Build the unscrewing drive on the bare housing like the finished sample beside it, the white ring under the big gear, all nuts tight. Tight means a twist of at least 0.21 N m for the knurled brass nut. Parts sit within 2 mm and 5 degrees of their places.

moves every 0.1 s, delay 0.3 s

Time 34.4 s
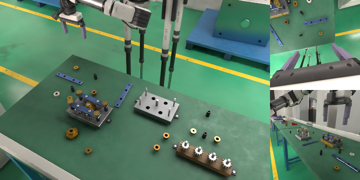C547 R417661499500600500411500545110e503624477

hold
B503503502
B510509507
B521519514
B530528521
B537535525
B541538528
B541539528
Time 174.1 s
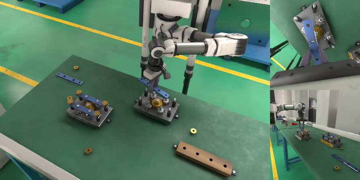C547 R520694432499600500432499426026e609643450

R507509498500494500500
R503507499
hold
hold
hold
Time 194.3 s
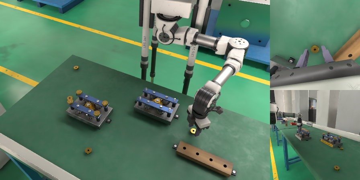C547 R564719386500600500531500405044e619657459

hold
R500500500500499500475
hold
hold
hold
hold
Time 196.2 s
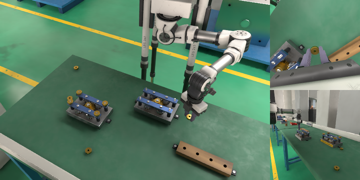C547 R558705397500600499559499419027e620648464

R482486530500485501500
R483493528500486501500
R488503520500489500500
R494510511501493500500
R497512504
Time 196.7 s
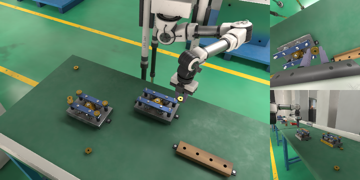C547 R549695413500600499579499438027e621639470

R499509501e501507498
Re501507498
hold
hold
R500501500
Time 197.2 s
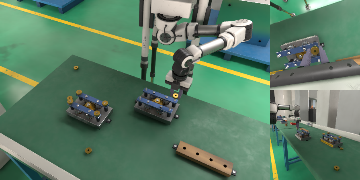C547 R545697420500600500586500450027e621639470

R500503500
R500505500
R500506500
R500507500
R500506500
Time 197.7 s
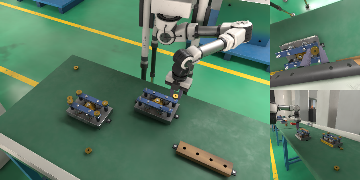C547 R545698420500600500586500450027e621640470

R500505500
R500505500
hold
hold
R500502500499521500500
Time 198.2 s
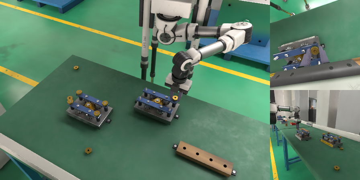C547 R545701420500600500586500450027e622641470

R500502500499543500500
R500502500500555500500
R500502500500555499500
R500502500500556499500
R500502500500556500500
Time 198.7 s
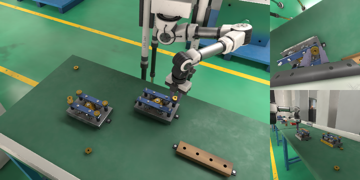C547 R545702420499600499570500428027e622644469

R501502499500556500500
R500501499499556500500
R500501499499556500500
R500501499499556499500
R500501499499556500500
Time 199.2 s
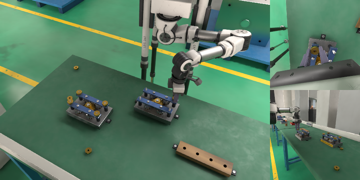C547 R545702420500600500481500402027e622651468

R500501499499556500500
R500501499500555500500e501498501
R500501499500555500500e500494501
R500501499499556500500
R500501499499556500500
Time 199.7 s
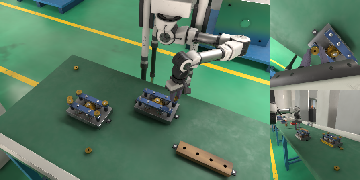C547 R545702420500600499408500460027e622657466

R500501499499556500500
R500501499500552500510
R500501499500535500507
hold
R499501499499503500500
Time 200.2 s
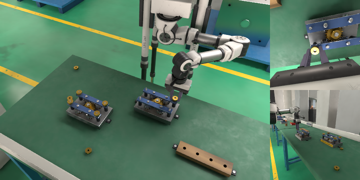C547 R545702420500600500414500552027e623659466

R499501499499499500500
R500499500500493500500
R500499500500483500500
R500499500500466500500
R500500500500452500500
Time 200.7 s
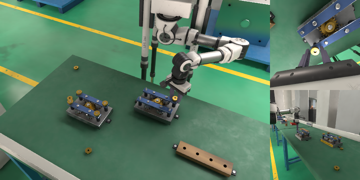C547 R545702420500600499434500575034e622660466

R501500500500445500500
R500500500500443500500
R500500501500443501500
R500500500500443501500
R500500500500443500500
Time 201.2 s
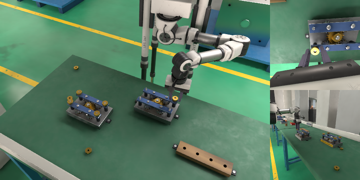C547 R545702420500600499405500532034e622656466

R500500500500443500500
R500500500500443501500
R500500500500443501500
R500500500500443500500
R500500500500443500500
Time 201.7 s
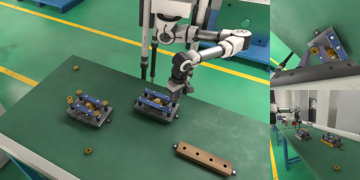C547 R545702420500600499428500430034e622649468

R500500500500443501500
R500500500500443501500
R500500500500443500500
R500499500500443500500
R500500500500442500500
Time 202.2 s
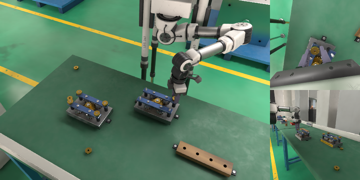C547 R545702420500600499520499402034e622641470

R500500500500442501500e498492503
R500500500500443501500e500500501
R500500500500443501500
R500500500500443500500e501502499
R500500501500443500500e500503499
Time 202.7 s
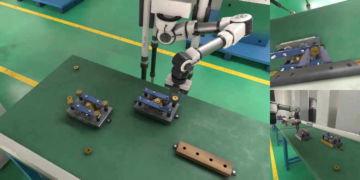C547 R545702420500600499589499455034e620633471

R500500500500443500500e500500500
R500500500500443500500e500501500
R500500500500443500500
R500500500500443500500e500501499
R500500500500443500500e501502499
